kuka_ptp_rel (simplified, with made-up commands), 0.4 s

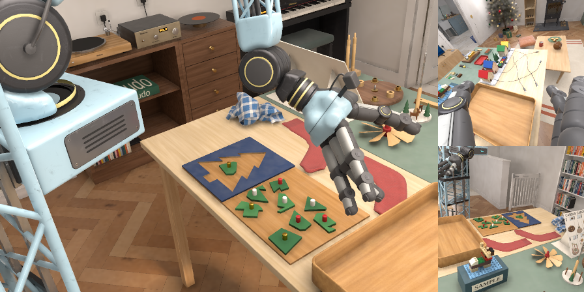R joints 12 48 -22 138 -133 49 -59, 426 -461 415, 9 -86 -50, -97 3 -23, 152, tips 0 -89 176, 30 121 160, 0 87 179, -30 121 160. Torso joints 851. Camera -253 -632 861, 66 55 -52, 59 -80 -9

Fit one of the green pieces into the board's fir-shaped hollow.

PTP_REL {A1 0.35, A2 -0.90, A3 4.07, A4 -1.49, A5 7.39, A6 -0.50, A7 8.88}
GRIP(122.6)
SET_thumb({thumb_x 0.0, thumb_y 11.2, thumb_z -0.5})
SET_middle({middle_x 0.0, middle_y -13.6, middle_z -0.6})
